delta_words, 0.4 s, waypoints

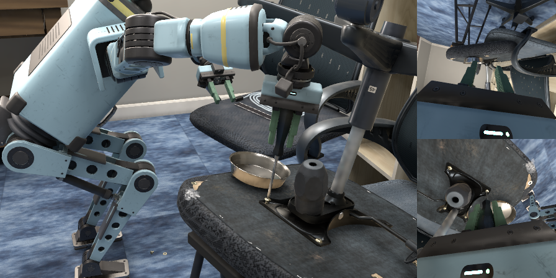R 151 413 837, -11 99 -1, -98 -11 16, 26. L 57 521 1331, 29 50 -82, 94 0 34, 40. Camera 1227, 1 44 90, 100 -1 0

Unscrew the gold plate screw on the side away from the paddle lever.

R right 3 down 4 tipaway 6 ccw 52 close 26 L right 0 tipaway 0
